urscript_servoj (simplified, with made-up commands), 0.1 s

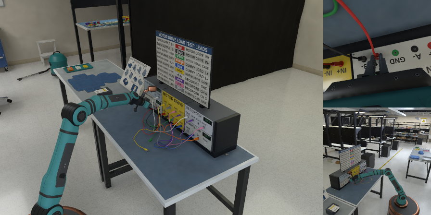R joints -19 27 79 -47 30 59, 1048 247 81, 81 -12 -58, 14 99 0, 11. Camera -125 -1305 1070, 56 69 -46, 77 -64 -2
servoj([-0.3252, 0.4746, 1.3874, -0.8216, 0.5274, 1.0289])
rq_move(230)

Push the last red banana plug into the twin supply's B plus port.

servoj([-0.3250, 0.4726, 1.3955, -0.8570, 0.5088, 1.0549])
rq_move(181)
